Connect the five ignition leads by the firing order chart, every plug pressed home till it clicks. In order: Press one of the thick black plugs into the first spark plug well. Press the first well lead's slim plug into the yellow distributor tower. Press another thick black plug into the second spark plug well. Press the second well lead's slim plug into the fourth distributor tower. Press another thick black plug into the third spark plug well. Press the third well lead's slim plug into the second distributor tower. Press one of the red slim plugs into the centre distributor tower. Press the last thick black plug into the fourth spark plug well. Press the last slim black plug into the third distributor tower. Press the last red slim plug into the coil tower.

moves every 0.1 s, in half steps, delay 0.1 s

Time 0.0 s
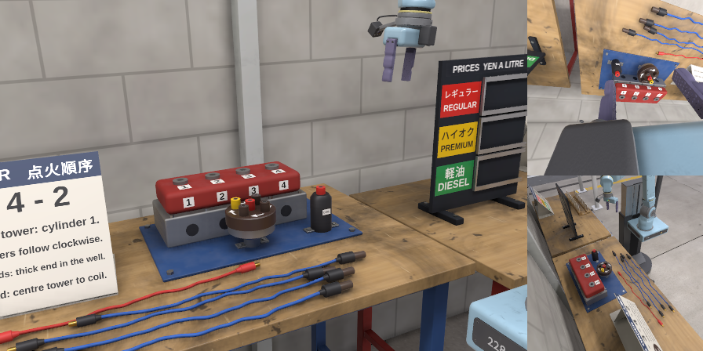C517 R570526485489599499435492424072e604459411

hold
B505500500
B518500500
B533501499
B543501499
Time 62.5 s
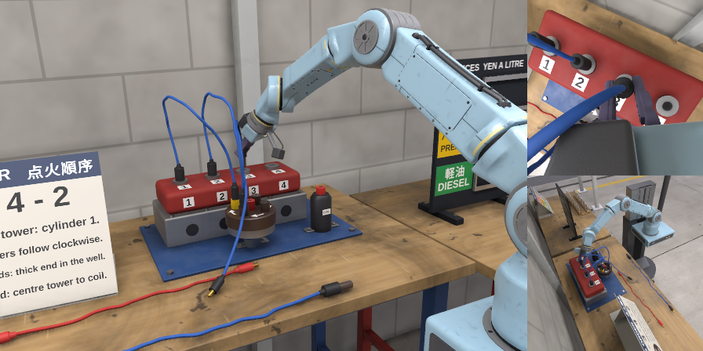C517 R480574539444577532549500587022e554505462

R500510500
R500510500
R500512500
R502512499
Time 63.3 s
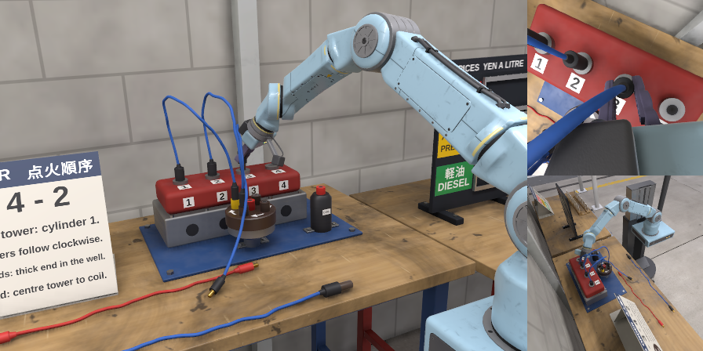C517 R480578539444576532549500587022e554507463

R500516500
R500514500
R502514499
R502518499
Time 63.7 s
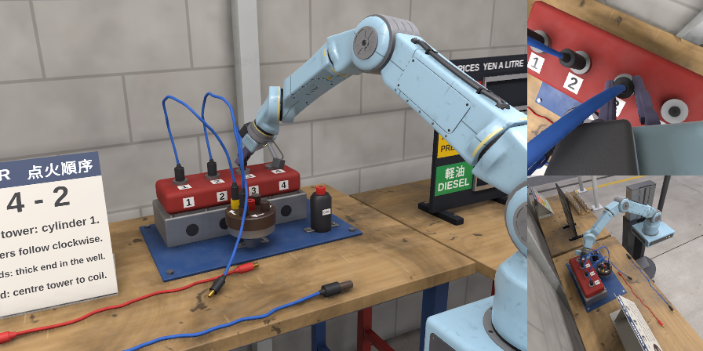C517 R480580539444576532549500587022e554507464

R500522500
R500524500
R500528500
R500526500
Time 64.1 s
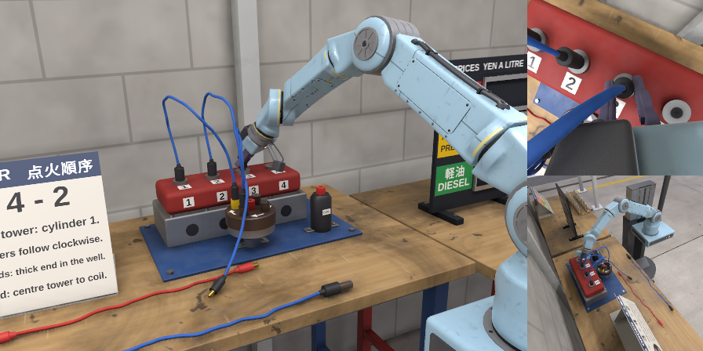C517 R480582539444576532549499587022e554508465

R500526500
R500526500
R500528500
R500532500
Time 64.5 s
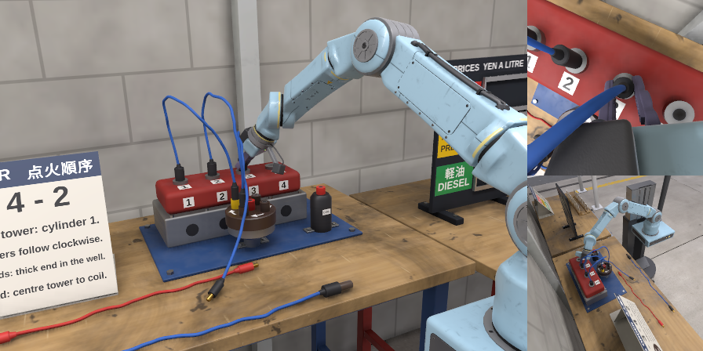C517 R480583539444576533549499587022e554509465

R498502501499500498500
R500502500
hold
hold
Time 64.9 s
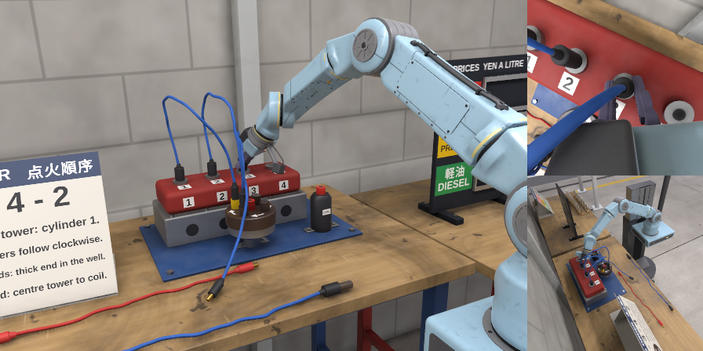C517 R480583539444576533549499587022e554509465

hold
hold
R500502500497500500510
R502502499497500500508
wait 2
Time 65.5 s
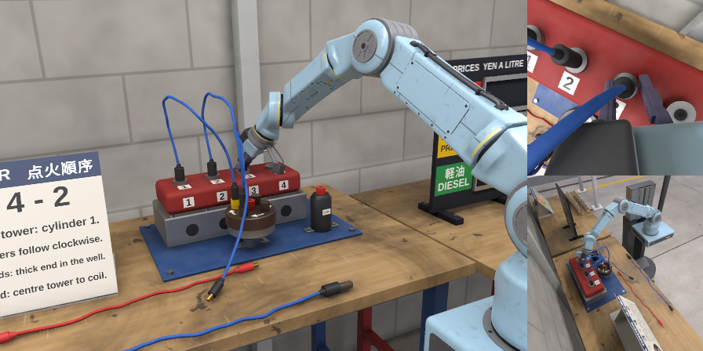C517 R480583539444577531549500587031e554509465

R500498500
R508488494
R515476486
R521472479499502498500
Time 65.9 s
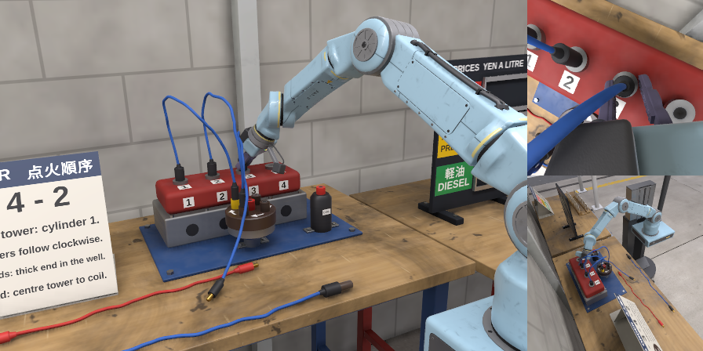C517 R481581538444577532549500587030e556506464

R527474472495506496500
R538478451487518492500
R544486429479530489500
R541498411472538486500
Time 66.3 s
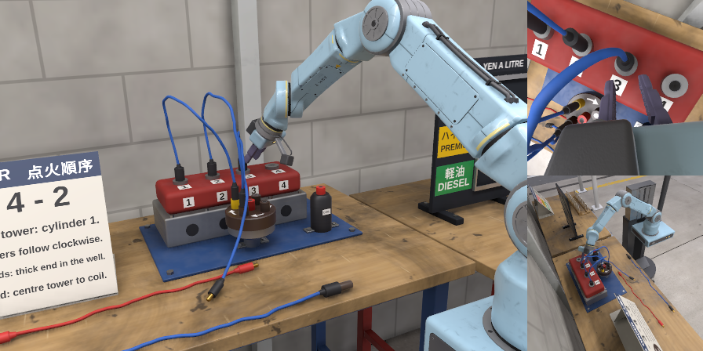C517 R488576530450581531558504582030e556494454

R537510404466544485500
R528518398466546488500
R514524396466546491500
R499530393464546492500
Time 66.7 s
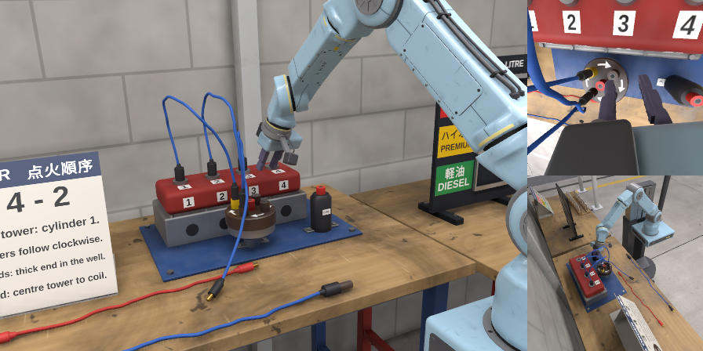C517 R496578508467591524582514556030e547485438

R482534388464546495500
R465536388463546498500
R454540390463548498500
R443544395465546497500
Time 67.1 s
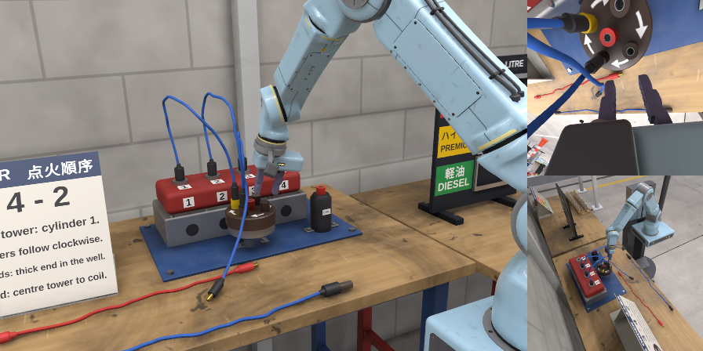C517 R492585484476597508596522519030e538485427

R434546400464544495500
R433548408461544492500
R430548415461542492500
R433548425463538491500
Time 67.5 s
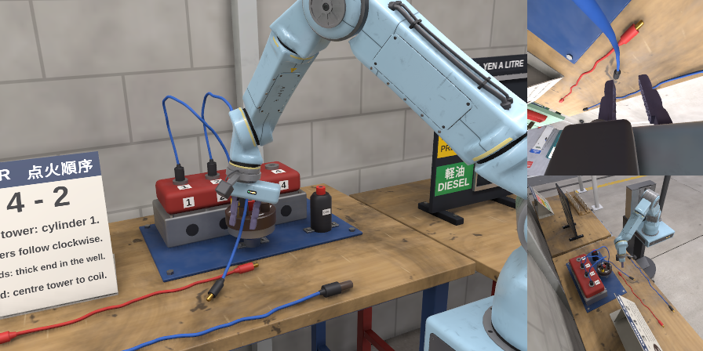C517 R478595463481597488596517479030e525493421

R440546438466534491500
R455548457472526493500
R468546471479518496500
R486538491489510498500
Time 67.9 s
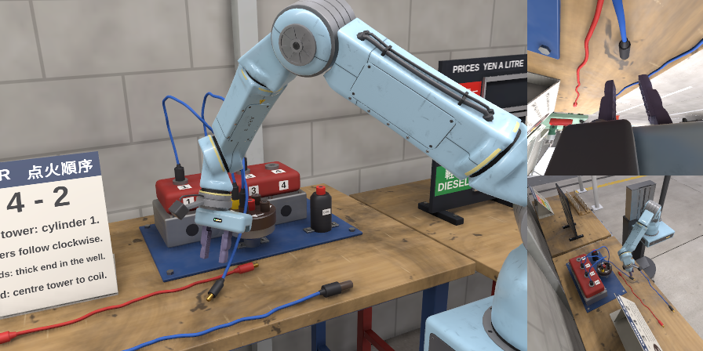C517 R466606451483594471589502455030e516505421

R497528502496504501500
R502514503
hold
hold
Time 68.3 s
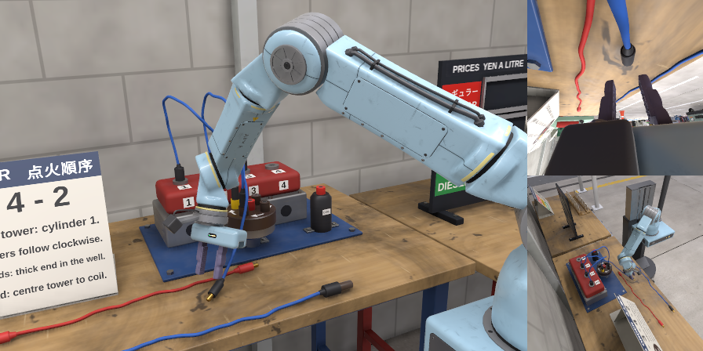C517 R465611450482593468588500452030e515507423

hold
hold
R503504500498502501500
R507510500494504502500
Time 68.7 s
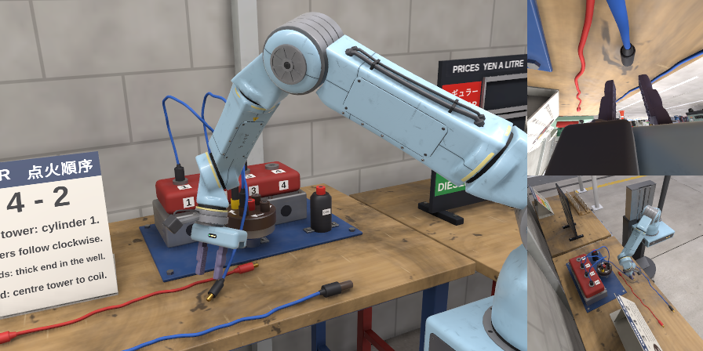C517 R466611450481593467587501451030e515507423

R513522500492504503500
R513530500491504504500
R510532503
R508532507
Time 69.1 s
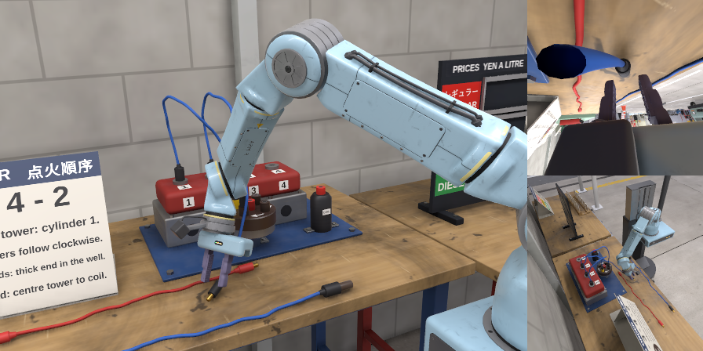C517 R468617451478590463586500449030e515510428

R504522505
R502514503
R506506501
R508502497
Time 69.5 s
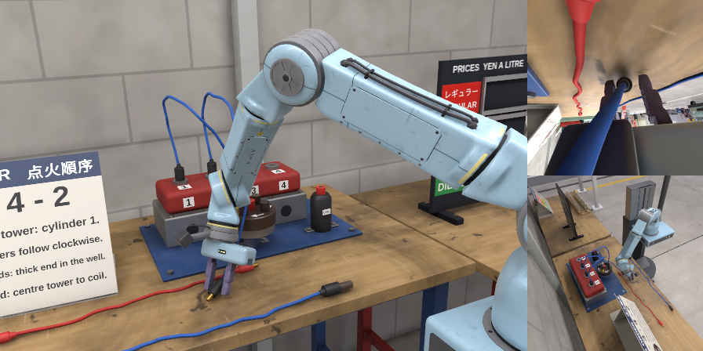C517 R469620451478590463586500449030e515513430

hold
hold
R500500500500500500470
hold
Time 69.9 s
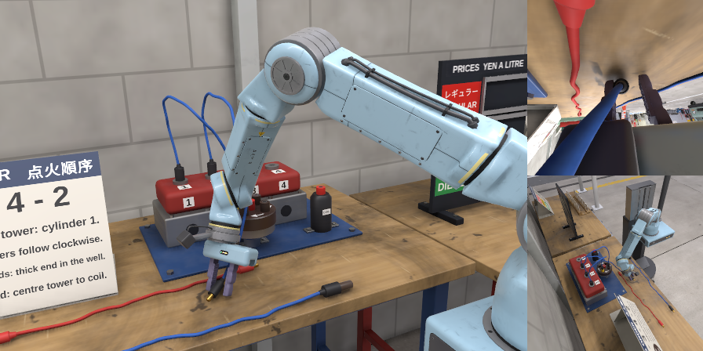C517 R470620451478590463586500449030e515512430

hold
hold
hold
hold
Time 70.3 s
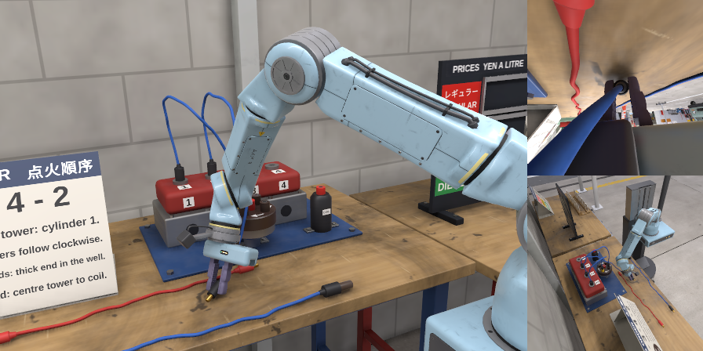C517 R470620451478590463586500449016e515512430

hold
hold
R504480505504498502500
R510460513510494503500
R522444529521484504500
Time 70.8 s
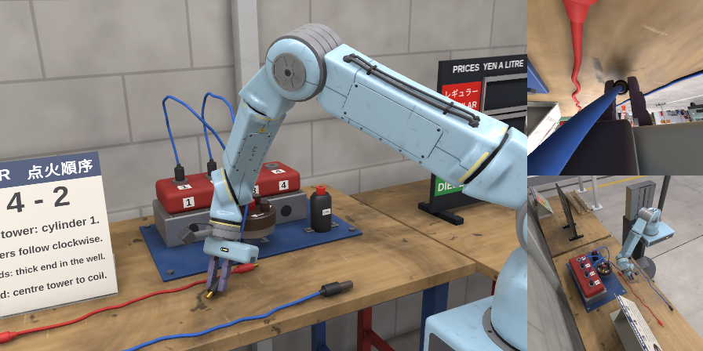C517 R471616452478591466587503451016e517508428

R531438544532476506500
R540434555542472509500
R544436562547468509500
R544442565549466508500
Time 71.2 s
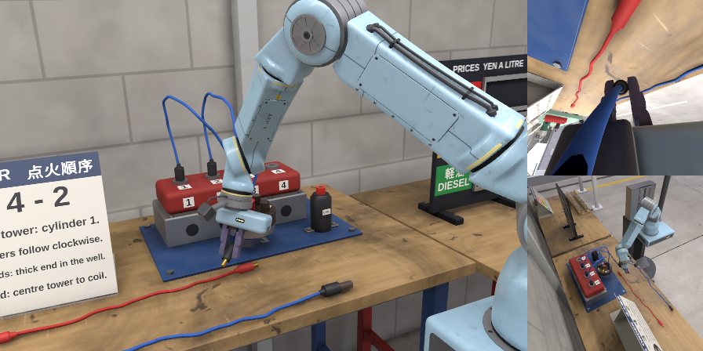C517 R479602463476596488594520474016e525495424

R545442569549466508500
R547442572548466506500
R547442578546464505500
R545442586546464500500
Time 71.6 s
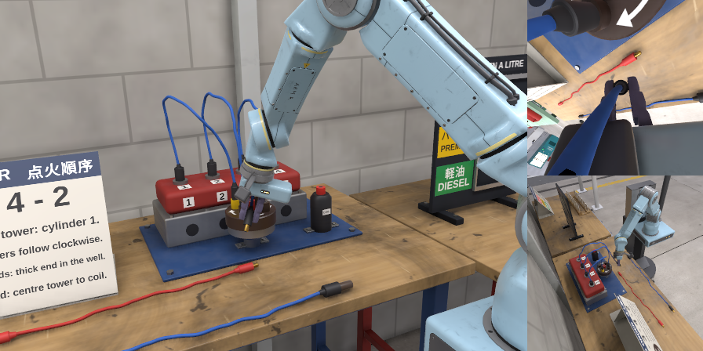C517 R488590480470594516595529510016e538484425

R543442593546464498500
R525456586546464495500
R508474577548468494500
R492488562546470495500
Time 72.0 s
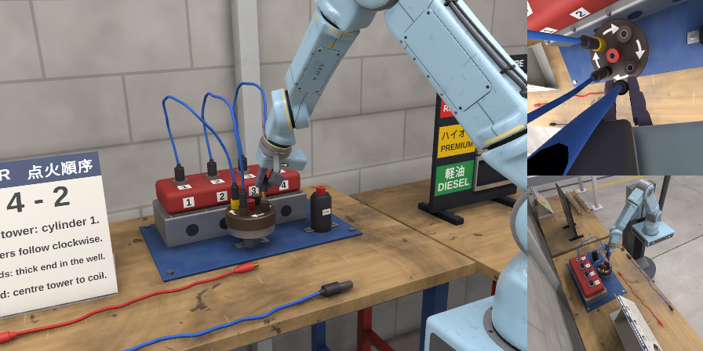C517 R494580499465585539589517543016e547481430

R488498550543474497500
R483506543537480499500
R478514537527484499500
R481518527514490499500
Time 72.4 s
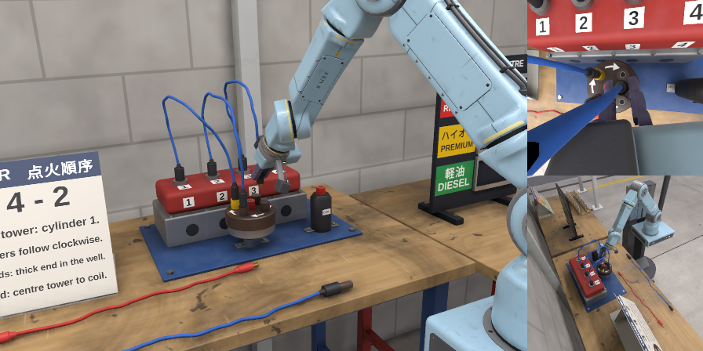C517 R490581509458573555580501560016e550485439

R486518518
R493510508501500502500
hold
hold
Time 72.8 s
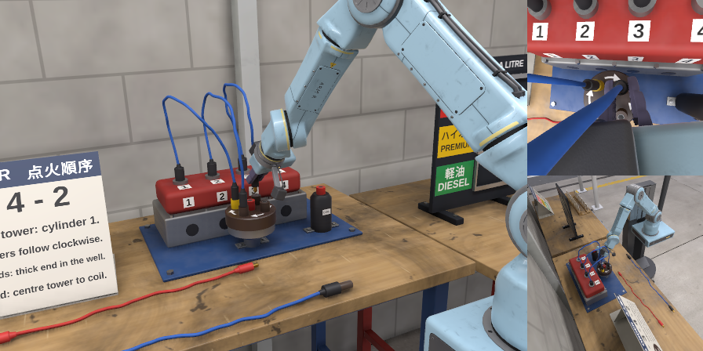C517 R489583511457571556579500561016e549487442

R500500500
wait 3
R500504500
R500508500499500498500
R500510500
R498508501
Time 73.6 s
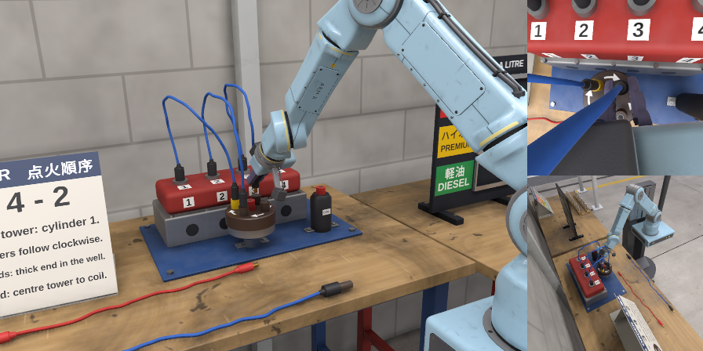C517 R489584511457572555579500561016e549488443

R500510500
R500510500
R500510500
R500512500
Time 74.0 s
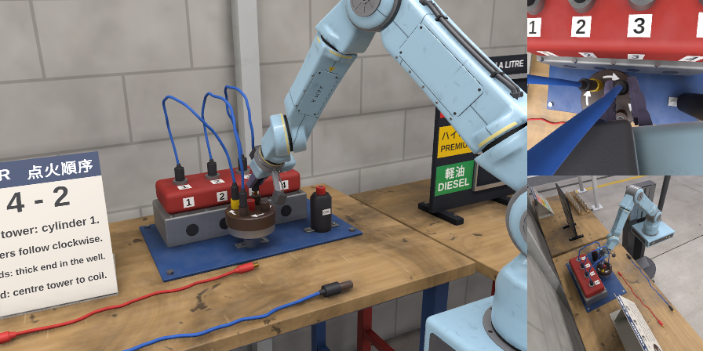C517 R489586511457572555579500561016e548489444

R498512501
R498514501
R498514501
R498518501
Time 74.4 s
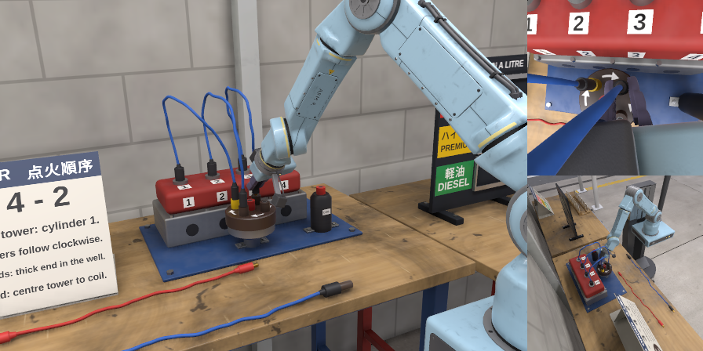C517 R489588511457571556579500561016e548490444

R498520501
R498522501
R498524501
R498524501
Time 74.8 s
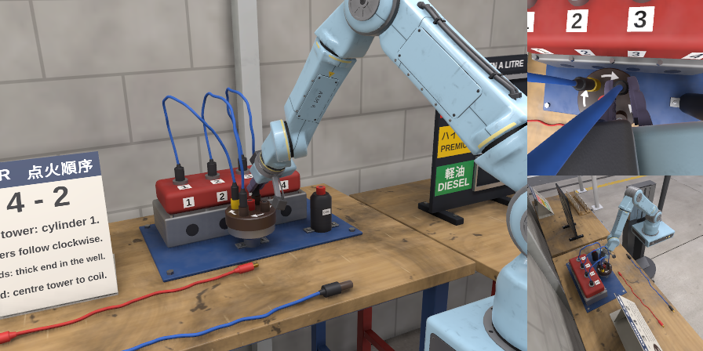C517 R489589511457571556579499561016e548491445

R498528501
R498502501499500498500
R498502501497500500500
hold
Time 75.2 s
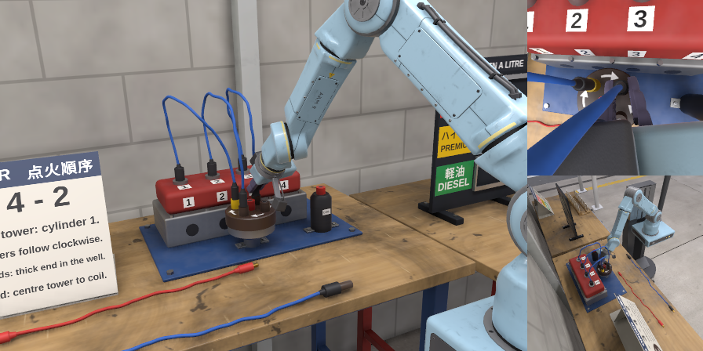C517 R489589511457571556579499561016e548491445

hold
R498502501
hold
R498502501499500498510
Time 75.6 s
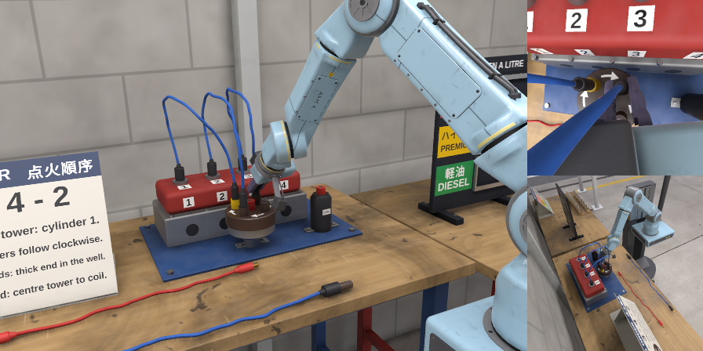C517 R489589511457571556579500561016e548491445

R498502501497500500507
hold
hold
R502498499
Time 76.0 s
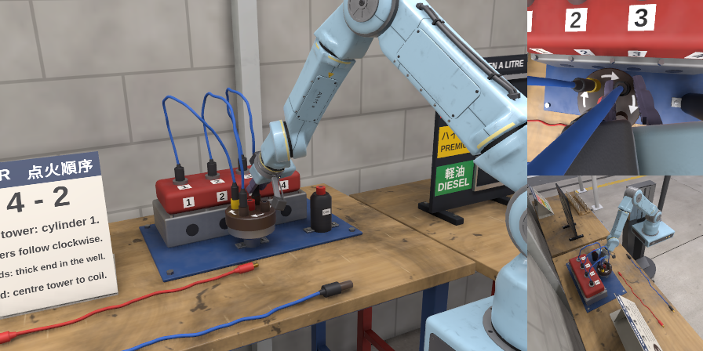C517 R488589511457572555579500561024e548491445

R506488491
R510478480
R513474470499496496500
R513476465498490491500
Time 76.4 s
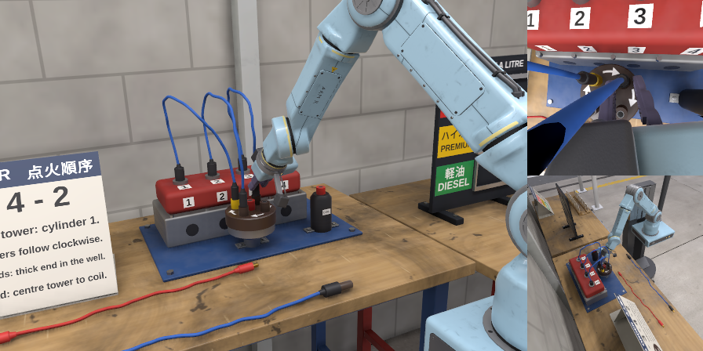C517 R490585507458572554578499562024e549487442

R512482456494482482500
R510492447489474473500
R502502440486466465500
R500510440487462462503
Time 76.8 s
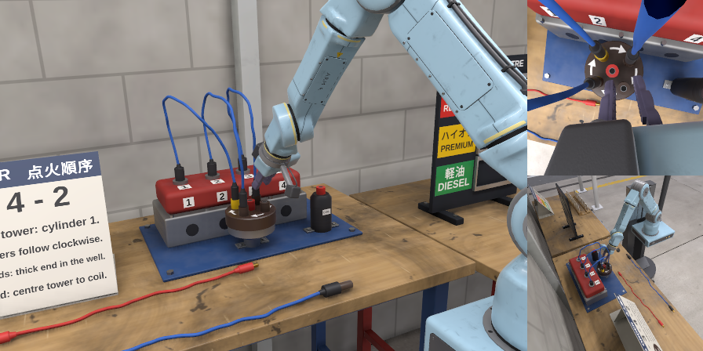C517 R493583496463583542564491576024e548481433

R497520440485460461500
R494528436484460459500
R486540428486462458500
R480552425487464457500
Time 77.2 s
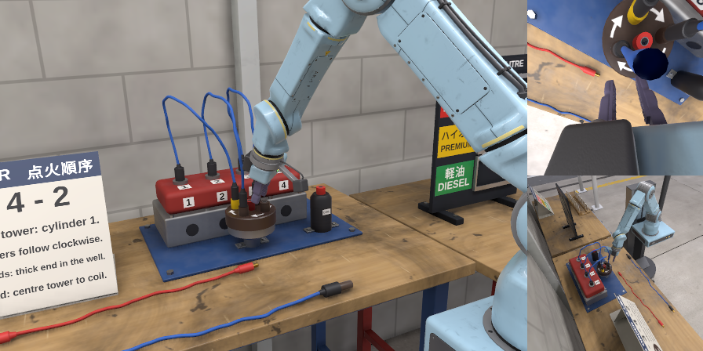C517 R491589482481595523535484592027e539483426

R478554434492468453500
R481548449495472451503
R486536465497472450500
R495526481498472451500
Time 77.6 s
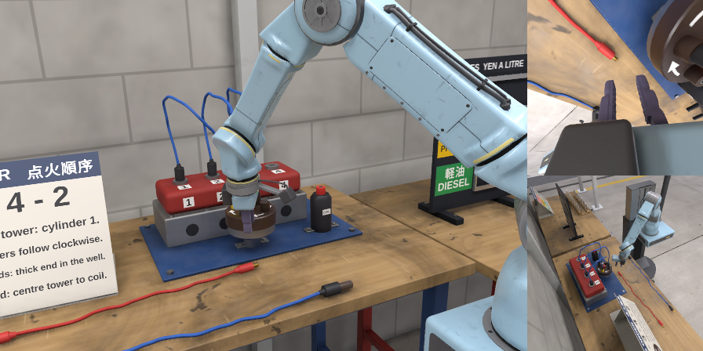C517 R488599470512598518506481598029e523494418

R499520488500472450500
R500514490500474450500
R500512493497472450500
R502512496497472450500
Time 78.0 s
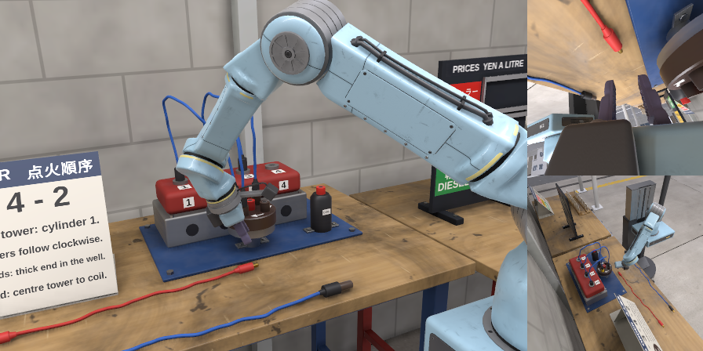C517 R488603468543587523478485596029e512506413

R500514497498474454500
R500516497499476458500
R502520499498480464500
R500526497498486474500
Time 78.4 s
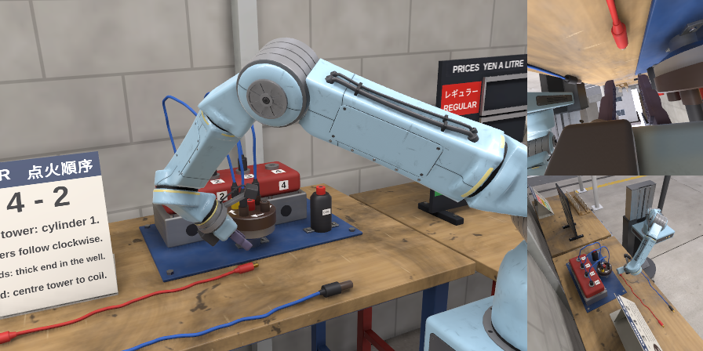C517 R488606467563571532458497591029e504519410

R502528499499492486500
R500524500
R500514500
R500504500500500500500
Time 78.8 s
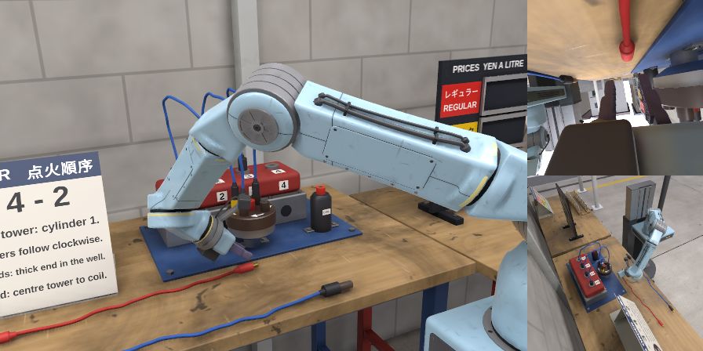C517 R488611467566567534454500589029e501525409

hold
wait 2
R501504504
R499512508
R498522511
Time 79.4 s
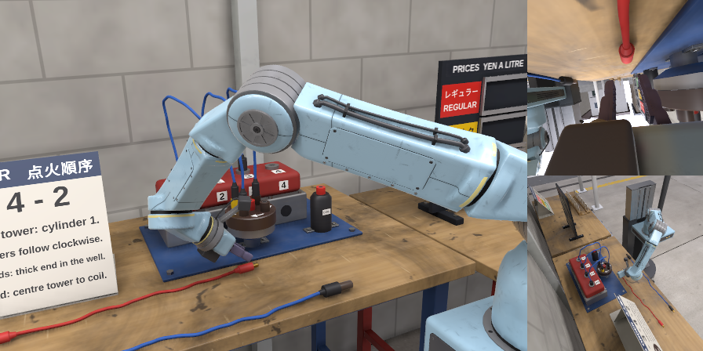C517 R488612468566567534454500589029e501526410

R501530512500502500500
R502534509
R499532506
R498522501
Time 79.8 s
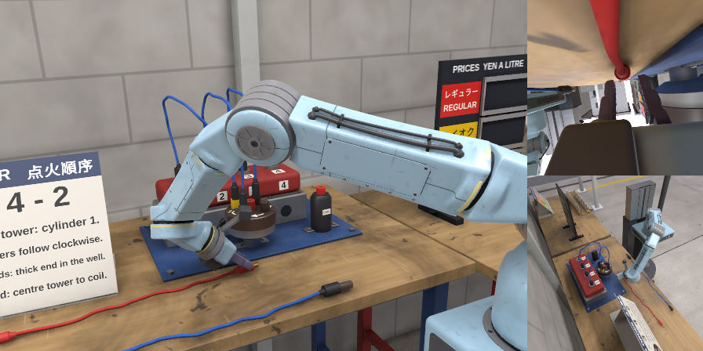C517 R488619470567566533455500589029e500532412

R500514500
R498506504
R496500505
R496500505
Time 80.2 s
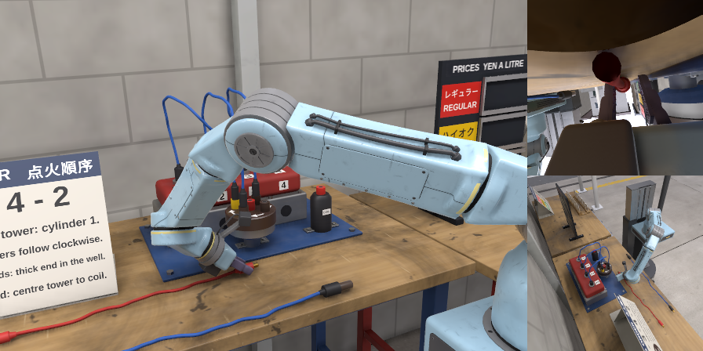C517 R487621471567567533455500589030e500533413

hold
hold
R502500499500500500470
hold
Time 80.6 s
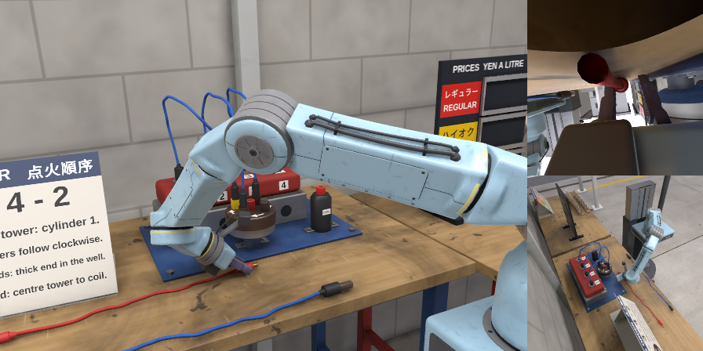C517 R487621471567567533455500589028e500534413

R500500500
hold
hold
hold
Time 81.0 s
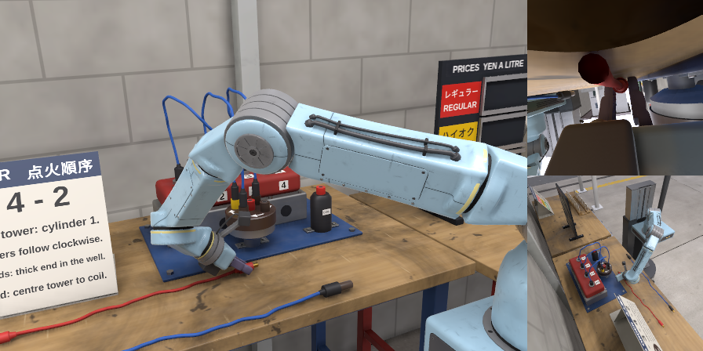C517 R487621471567567533455500589016e500534413

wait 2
R503482498498500504500
R510462493494500509500
R522444483491498522500
R533434475487498532500
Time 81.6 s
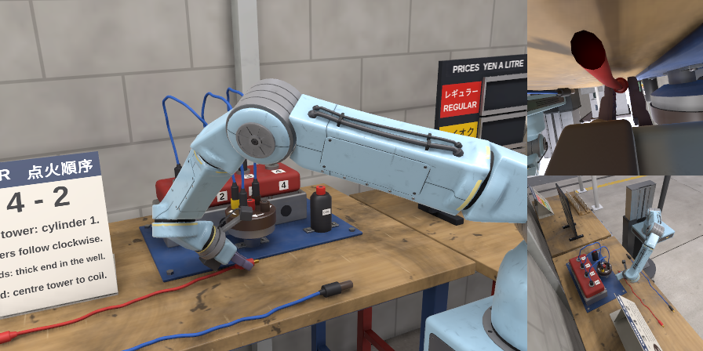C517 R489616470563571532455500589016e504522413

R543430470486498541500e571362491
R547436469484498545500
R550436467484498548500
R554434469483498551500
